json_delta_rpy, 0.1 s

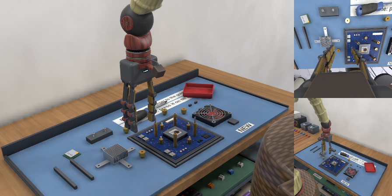R 474 241 114, 0 1 -100, 22 -98 -1, 61. Camera -304 622 596, 80 -41 -43, -48 -88 -4

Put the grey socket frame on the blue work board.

{"arm": {"position": {"x": -0.1, "y": -22.5, "z": 0.2}}}
